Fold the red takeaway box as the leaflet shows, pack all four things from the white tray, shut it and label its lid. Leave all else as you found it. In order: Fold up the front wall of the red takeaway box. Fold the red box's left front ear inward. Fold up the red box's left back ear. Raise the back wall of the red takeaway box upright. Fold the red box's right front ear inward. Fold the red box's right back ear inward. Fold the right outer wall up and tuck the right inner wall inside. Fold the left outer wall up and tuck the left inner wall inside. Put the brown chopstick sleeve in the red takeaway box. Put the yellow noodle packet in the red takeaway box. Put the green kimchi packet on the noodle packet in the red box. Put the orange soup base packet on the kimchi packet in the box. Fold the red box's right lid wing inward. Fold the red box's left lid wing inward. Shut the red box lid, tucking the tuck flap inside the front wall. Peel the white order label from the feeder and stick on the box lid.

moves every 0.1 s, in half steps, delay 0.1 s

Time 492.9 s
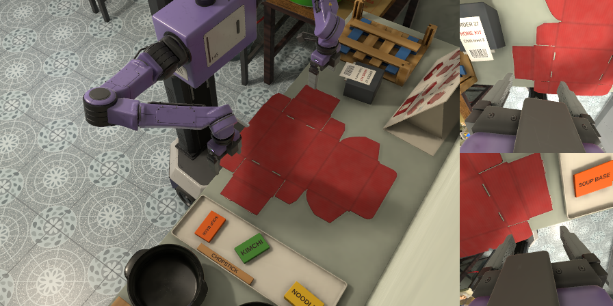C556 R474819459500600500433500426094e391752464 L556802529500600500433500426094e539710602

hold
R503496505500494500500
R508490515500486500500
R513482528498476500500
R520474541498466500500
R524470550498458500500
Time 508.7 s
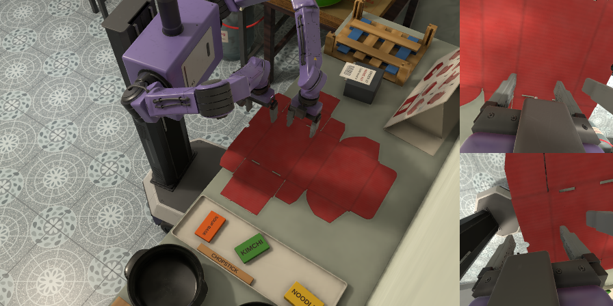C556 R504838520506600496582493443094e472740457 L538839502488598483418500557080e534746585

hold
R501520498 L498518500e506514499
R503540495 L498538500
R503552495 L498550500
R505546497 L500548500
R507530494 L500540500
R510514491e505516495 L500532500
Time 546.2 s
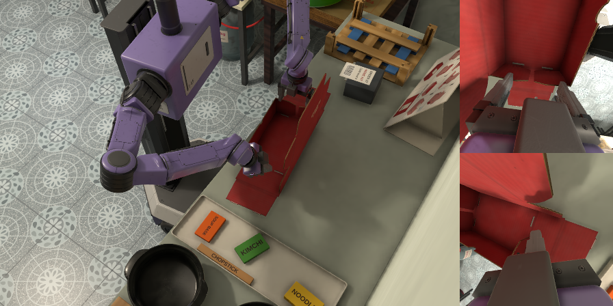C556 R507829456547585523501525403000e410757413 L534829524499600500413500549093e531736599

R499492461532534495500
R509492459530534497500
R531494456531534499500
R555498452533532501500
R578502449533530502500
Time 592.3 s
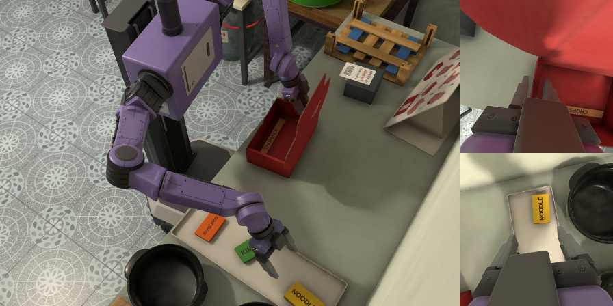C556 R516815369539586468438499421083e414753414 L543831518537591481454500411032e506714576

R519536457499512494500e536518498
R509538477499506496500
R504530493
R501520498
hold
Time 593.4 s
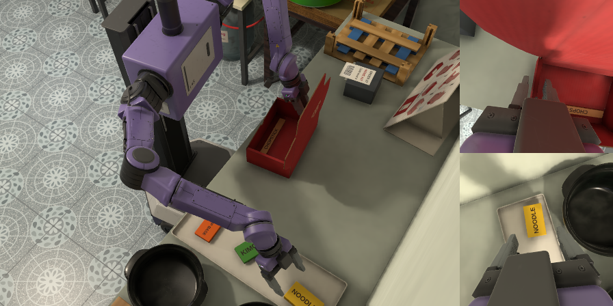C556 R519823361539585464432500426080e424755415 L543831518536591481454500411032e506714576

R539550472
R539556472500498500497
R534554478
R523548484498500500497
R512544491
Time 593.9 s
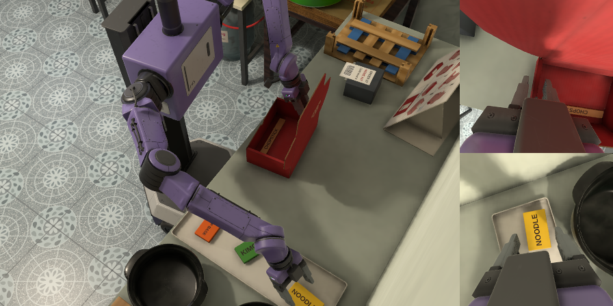C556 R527833356539585465433500426074e436762416 L543831518536591481454500411032e506714576

R503542497
R500538500
R500526500
hold
hold
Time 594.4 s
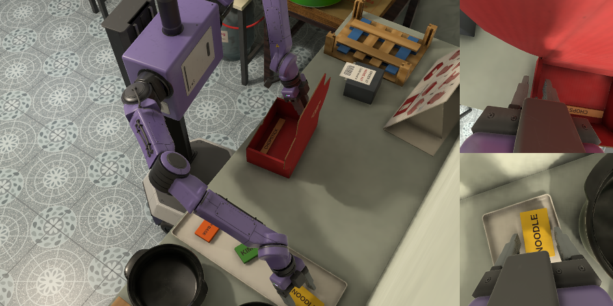C556 R528842355539585464432500426071e441766417 L543831518536591481454500411032e506714576

R500500500500500500497
R500500500500500500496
hold
R500500500500500500497
hold
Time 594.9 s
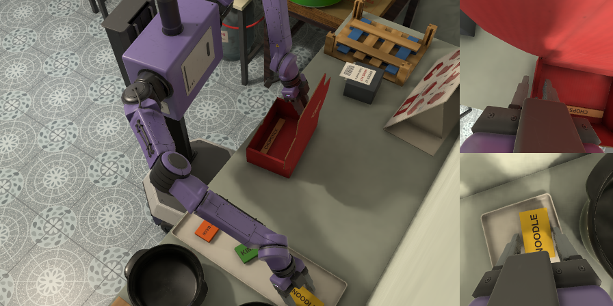C556 R528843355539585464432500426067e441767417 L543831518536591481454500411032e506714576

R500498502500500500497
hold
R500498500500500500497
hold
R498500500500500500497
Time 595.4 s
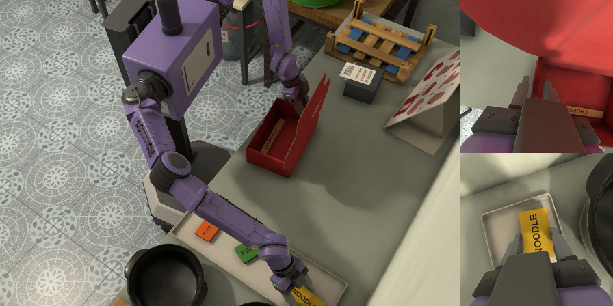C556 R528843355539585464432500426059e441767417 L543831518536591481454500411032e506714576

hold
hold
R500500500
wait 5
R500476500
R499452504e480482494
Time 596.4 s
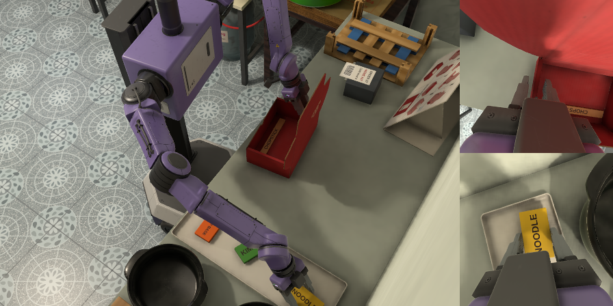C556 R528843355539585464432500426058e441767417 L543831518536591481454500411032e506714576

R493422516502500500500e465464492
R483408535502498501500
R472410564505496505500
R460428592506496507500
R450456612508496508500
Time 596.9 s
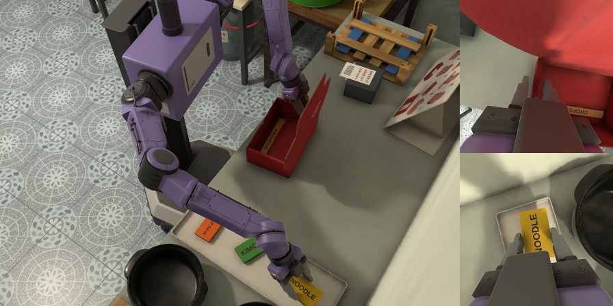C556 R526828360538586465433500426058e433758416 L543831518536591481454500411032e506714576

R446478621509496510500e423468497
R443490626509496512500e428482498
R444494628509496512500e432492499
R444496630509496510500
R444496630509494510500
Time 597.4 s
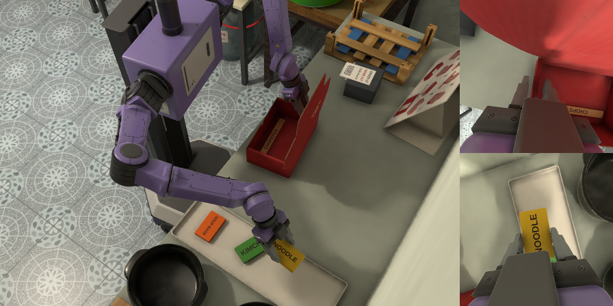C556 R514821385533590471435499424058e416751415 L543831518536591481454500411032e506714576

R442496631511494510500
R442496629511494512500
R444496628511496512500
R446496630509496512500e476498503
R457496633509494510500
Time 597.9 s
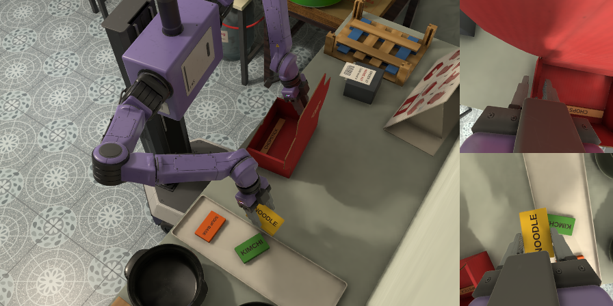C556 R502820413528594478438500421058e405751416 L543831518536591481454500411032e506714576

R468498635508492508500
R491498636506490507500
R513498635503488505500e574436520
R535500633500488502500e599430528
R551500630499488496500e611436538
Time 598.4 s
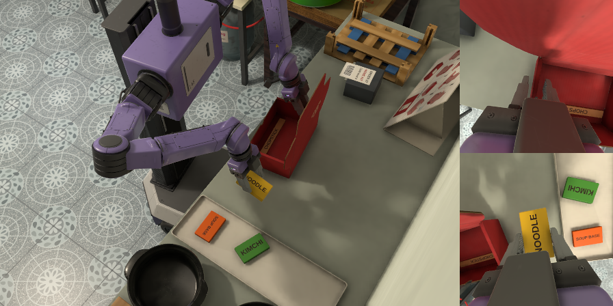C556 R496819441524596483443499418058e410743418 L542831518537591482454500411032e506714576

R562502625496488491500e618440548
R571500619492490483500e619446561
R577500618489492478500e619454571
R581498617488492476500e618460581
R583498616488492474500e612468593
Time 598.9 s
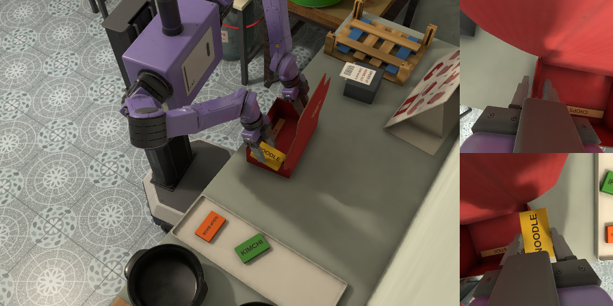C556 R509819467532593480449499414058e435730430 L543831518536591482454500411032e506714576

R577498609488492476500e600476594
R554498580492494481500
hold
R508500515
hold
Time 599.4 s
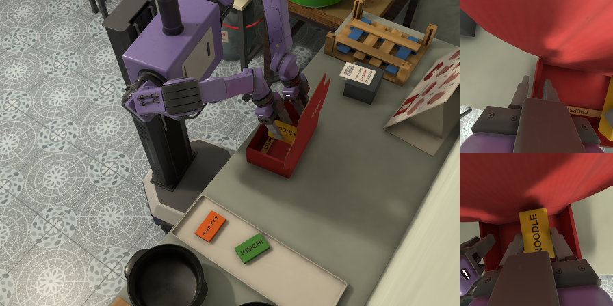C556 R523819487546585474453499412058e453725447 L543831518536591481454500411032e506714576

hold
R500520502
R502544501
R502572500e540534503
R503590497
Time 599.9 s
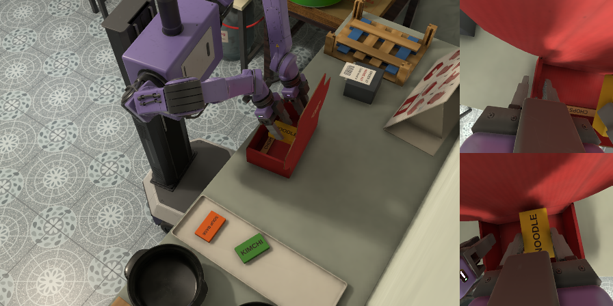C556 R523822488547585475453500412058e455726448 L543831518536591481454500411032e506714576

R501590498
R500578500
R500558502
R500544500
R500526500
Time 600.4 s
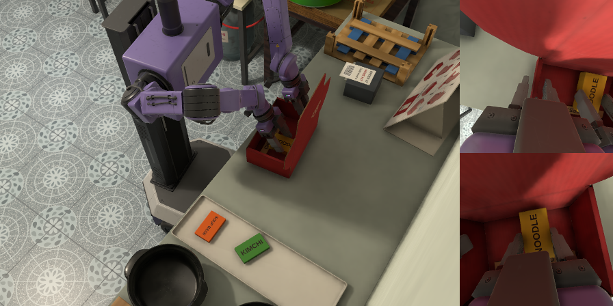C556 R523839487547585475453499412058e465735450 L543831518536591481454500411032e506714576

hold
hold
hold
R498500500500500500509
R500498500
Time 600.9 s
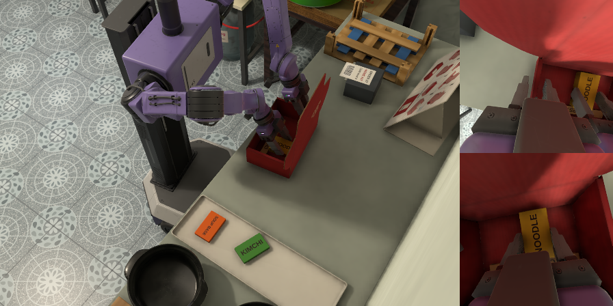C556 R523843487547585475453500412058e466737451 L543831518536591481454500411032e506714576

R498492500502500501500e493500489
R496458501508500515500e472482478
R490422502515500527500e449468465
R488402501518498535500e437466459
R480404494518496533500e436476455
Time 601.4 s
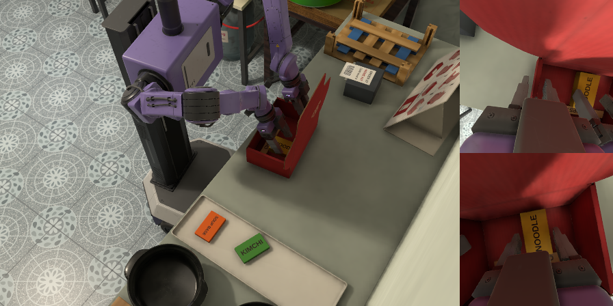C556 R523837487540589478453499412067e462734447 L543831518536591481454500411032e506714576

R469426472514490525500
R459448446508486519504
R446472418505480513500e408516421
R438484400502476508504e392532414
R431490389501472506500e377546414
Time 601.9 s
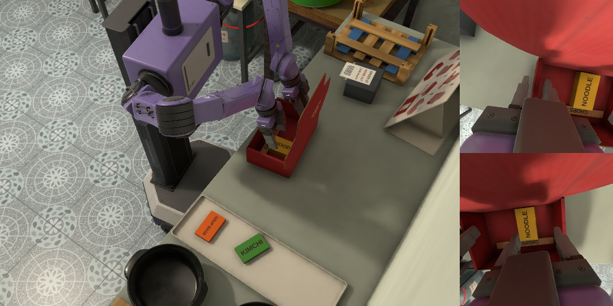C556 R516822479525596489460499408071e447732435 L543831518536591481454500411032e506714576

R430492385499470506506e369554424
R435494388499464506500e371564438
R442498392497460507500e380570452
R450500399497456507500
R457500403497454507500
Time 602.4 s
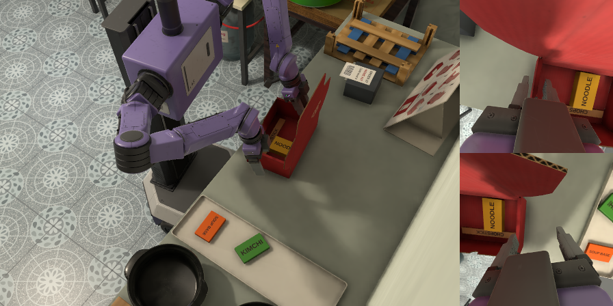C556 R502820455523597495484499401080e419744418 L543831518536591481454500411032e506714576

R464502399498454509500
R467504393498454509500
R470506382500454508500
R473508375499456506500
R474508371499458506500
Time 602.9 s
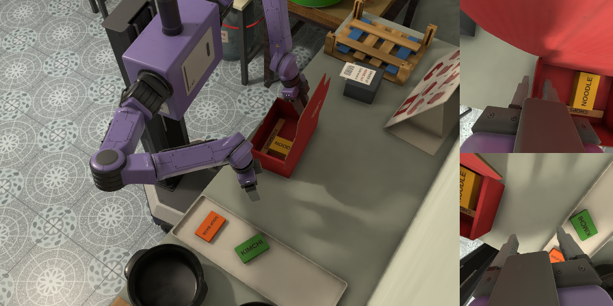C556 R495820432519598502518499402080e403757414 L543831518536591481454500411032e506714576

R475510368497462507500
R477510368497464507500
R479512374499466504500e509510496
R482522395499470504500
R486536421499478502500
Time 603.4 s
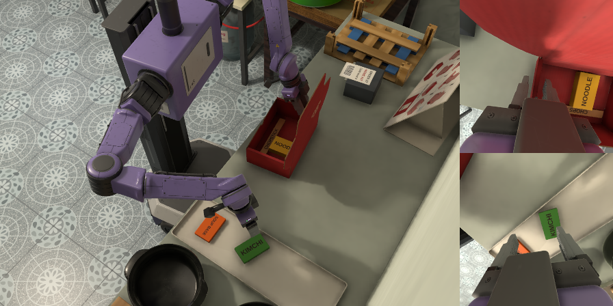C556 R490822404514599507547500411080e400761414 L543831518536591481454500411032e506714576

R493544452499486502500
R496544474
R500532490
R500520498
hold
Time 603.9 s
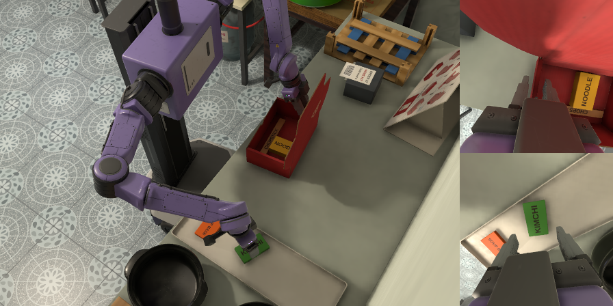C556 R489830393511599509556501417080e403762413 L543831518536591481454500411032e506714575

hold
hold
R507512504498502500497
R514526507498504500496
R519540510
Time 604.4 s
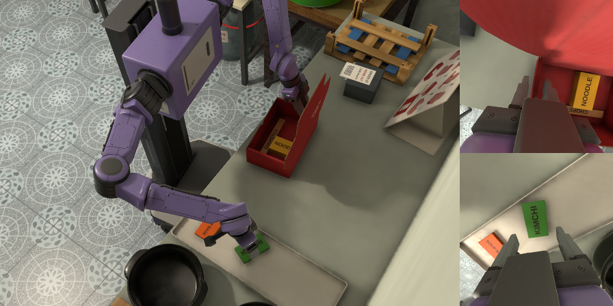C556 R489832393511599508555500417076e403762413 L543831518536591481454500411032e506714575

R519548512500504500497
R514548509
R507544504500502498497
R502540501
R500536500
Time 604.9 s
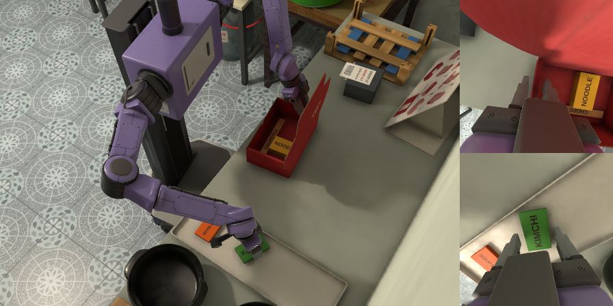C556 R492842395512599507553500415070e408762412 L543831518536591481454500411032e506714575

R500526500
hold
hold
R500500500500500500497
hold
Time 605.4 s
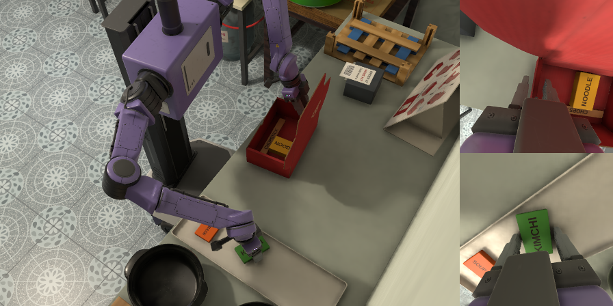C556 R492846395512599507553499415070e409763412 L543831518536591481454500411032e506714575

R500498500500500500496
hold
R500498502500500500497
hold
R498500500500500500497
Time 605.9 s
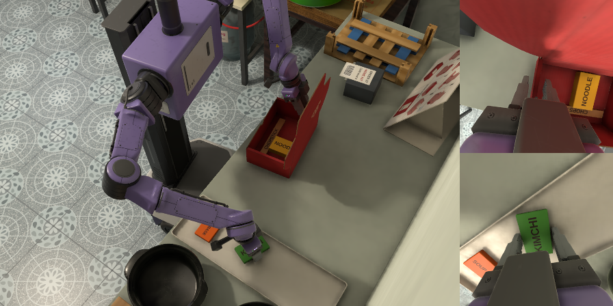C556 R492846395512599507553499415063e409763412 L543831518536591481454500411032e506714575

hold
R500500500500500500497
hold
R500500500500500500497
R500500500
hold
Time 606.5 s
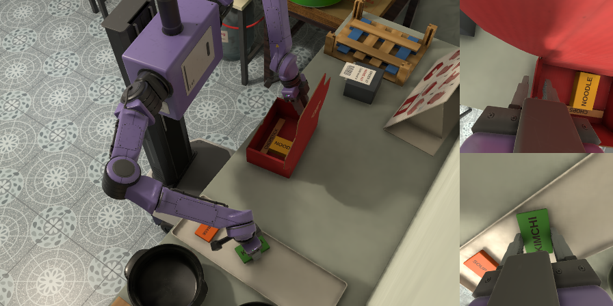C556 R492846395512599507553499415057e409763412 L543831518536591481454500411032e506714575

R500500500500500500496
R500500500500500500509
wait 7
R500476500
R500448502
R500418510500504500500
R499402523500506500500e474490504
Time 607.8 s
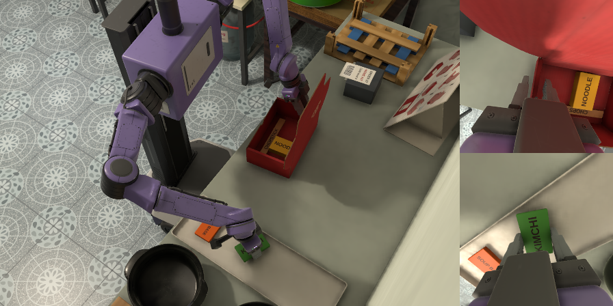C556 R492841395512599507553499415057e408763412 L543831518536591482454500411032e506714575

R499400548500514500500
R499410576500522502500
R499436603500532502500
R501460621500536502500
R502478631500540500500
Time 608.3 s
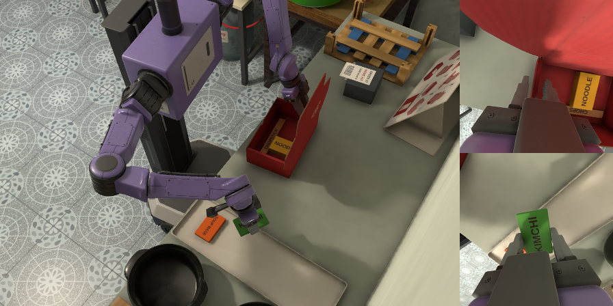C556 R492823409513599504540499408057e402760413 L543831518536591481454500411032e506714575

R504488633502542500500
R512492631502544500500
R517496627502546500500e546456506
R526498621502546500500e564444510
R535500615502548500500e580436516
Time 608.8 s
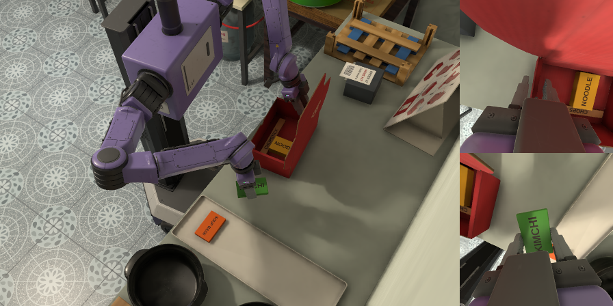C556 R494820437514599500508499400057e405754414 L543831518536591482454500411032e506714575

R545500613502546500500e601428528
R553504613502546500500e616428539
R564506615501540498500e625434551
R572508615501536498500e629444562
R578508613501530498500e630458572
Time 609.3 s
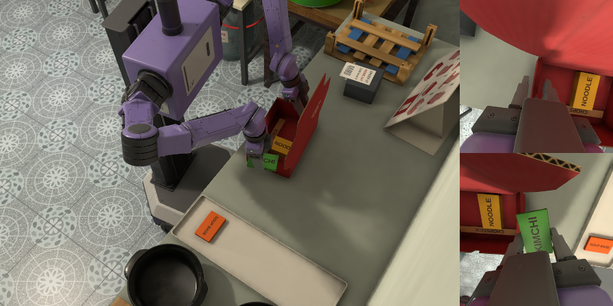C556 R504821461513599495475499403057e427739421 L543831518536591482454500411032e506714576

R582510612502528500500e625470580
R581510610502526500500e619480587
R576510606501526498500e604490587
R555508576501518498500e568496562
R528504541
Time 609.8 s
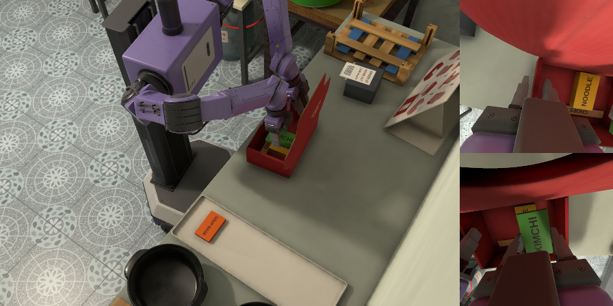C556 R521822484512599492455498411057e453732439 L543831518536591482454500411032e506714576

hold
hold
hold
R502524501
R504550499
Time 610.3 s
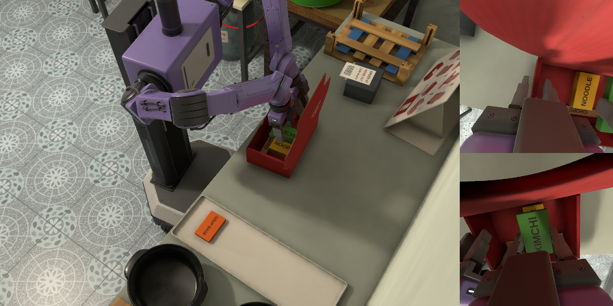C556 R523823487512599493453500412057e457732443 L543831518536591481454500411032e506714576

R505574497e529534501
R505584497e533540501
R503574497e529536501
R502558500e521526503
R500532500
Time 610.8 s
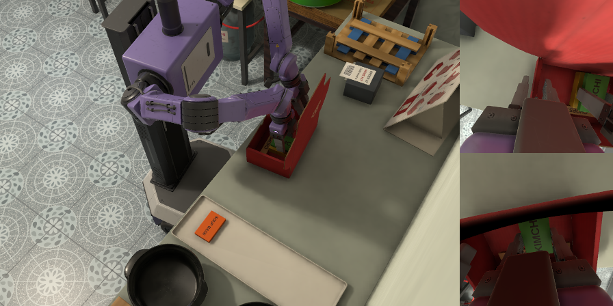C556 R524837487512599493453499412057e463738444 L543831518536591481454500411032e506714576

hold
hold
hold
R500502500500500500510
R500502500500500500507
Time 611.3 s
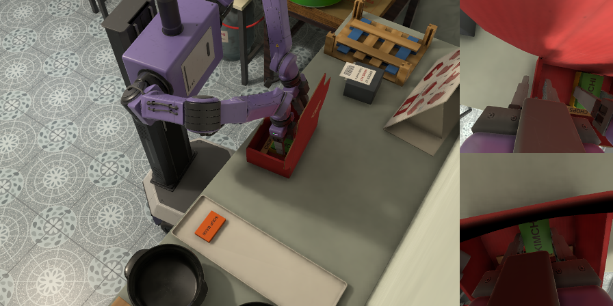C556 R524841487512599493453499412058e464740445 L543831518536591481454500411032e506714576

R500500500
hold
R498490500
R495454503
R489414505e463458492
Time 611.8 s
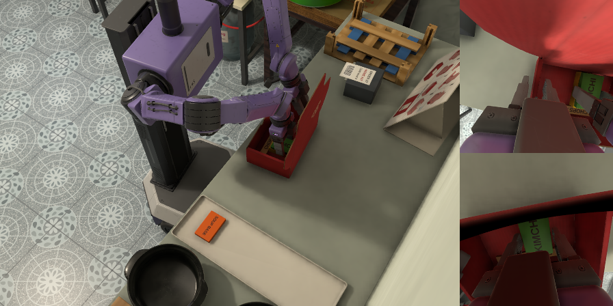C556 R523840487512599493453499412064e464740445 L543831518536591481454500411032e506714576

R481400496500496500500e451456483
R471412482500492500500e444466472
R460442452500484500500e431482452
R449466424500478502505e417500435
R440482401500472502500e401518420
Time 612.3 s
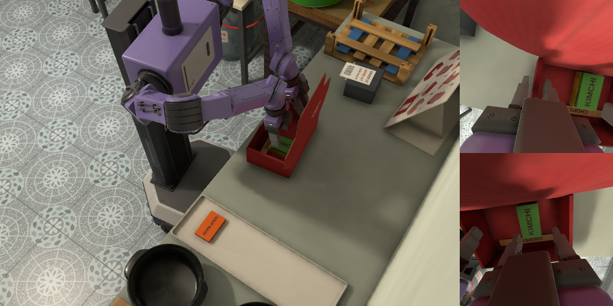C556 R518823482513599494459500409064e454732440 L543831518536591481454500411032e506714576

R433490390499468502508e389530419
R427492388498464500500e377542422
R423496391498462500506e371554430
R422498395500458502500e367564441
R423500401499456502500e372572454
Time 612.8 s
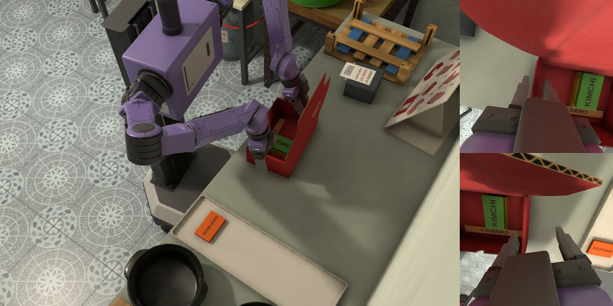C556 R504820459515599497483500401078e429739422 L543831518536591481454500411032e506714576

R426502411499454502500
R428504420499452502500
R430504428499452502500
R432506436499452502500
R432506438499452502500
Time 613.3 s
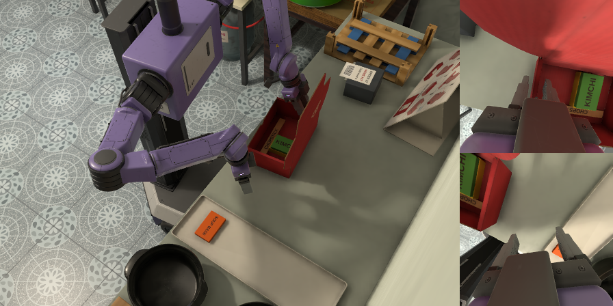C556 R488820440514599502519500402078e403756414 L543831518536591481454500411032e506714576

R434506437499452502500
R434506437499452502500
R434506437499452502500
R432506438499452502500
R432506438499452502500
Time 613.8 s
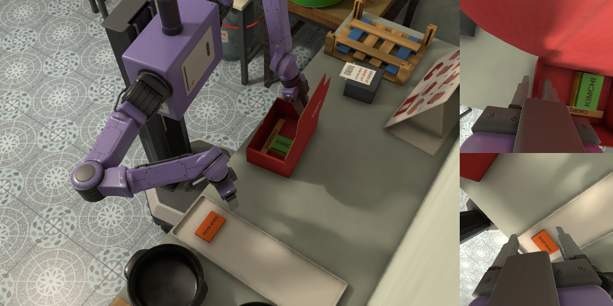C556 R474821427512599507552499415078e385775417 L543831518536591481454500411032e506714576

R432506438500452502500
R434510437500454502500
R439522442499458502500
R450536452499464502500
R466544469499476502500
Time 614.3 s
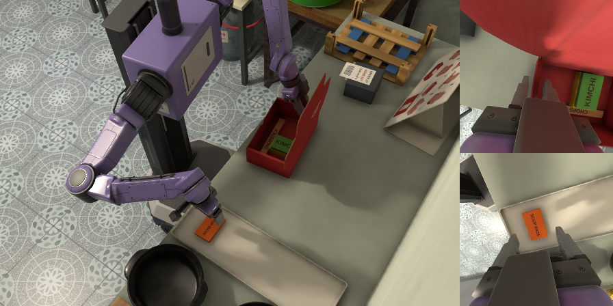C556 R461824414509599511578499438078e376789424 L543831518536591481454500411032e506714576

R482542484
R492532494
R497520497
hold
R500502500500500500500
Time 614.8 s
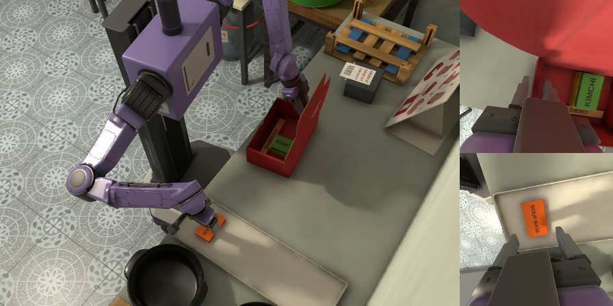C556 R457831410508599511583500444078e374794427 L543831518536591481454500411032e506714576

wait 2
R506512507500500500497
R509526514500498500496
R513540520
R513546522500500500497e501520506
R510548516e502524508
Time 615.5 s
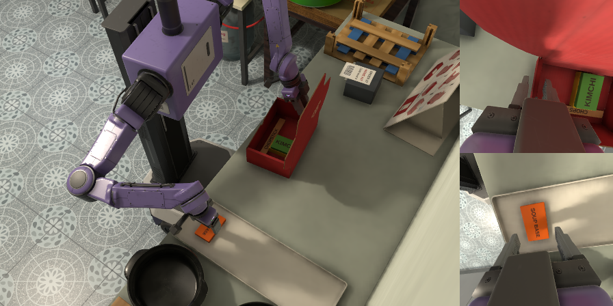C556 R459835412507599511583500444074e374795427 L543831518536591481454500411032e506714575

R507544511e500522508
R503540503e497514507
R500538502
R500526500
hold
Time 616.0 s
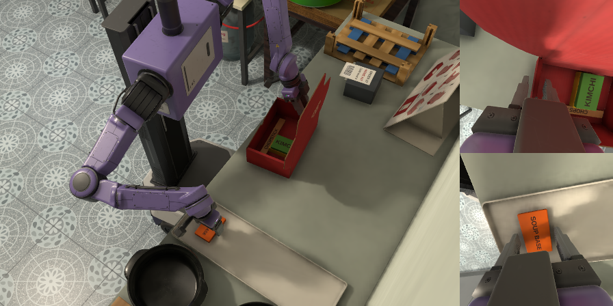C556 R460845414507599511583500444071e375798428 L543831518536591481454500411032e506714576

hold
R500500500500500500497
R500500500500500500496
hold
R500498500500500500497
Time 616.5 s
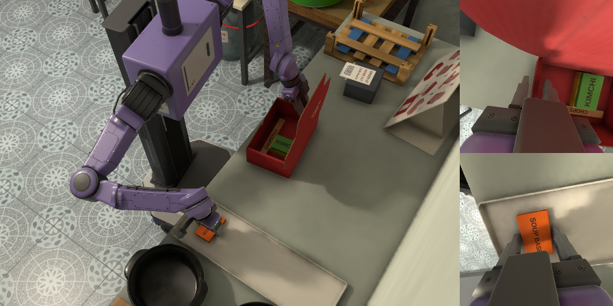C556 R460846414508599511583500444067e375799428 L543831518536591481454500411032e506714576

hold
R498500500500500500497
hold
R500500500500500500497
hold
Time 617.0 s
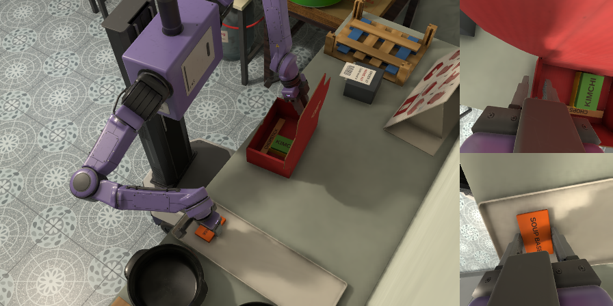C556 R460846414508599511583500444061e374799429 L543831518536591481454500411032e506714576

R500498500500500500497
hold
hold
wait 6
R500476500
R502450501
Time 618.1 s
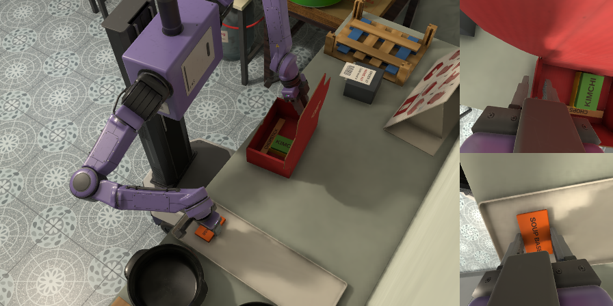C556 R460846414508599511583500444056e374799428 L543831518536591481454500411032e506714576

R506422507500504500500
R514406515500510500500
R529406528500522500500
R543416541500532500500
R553440551502540500500
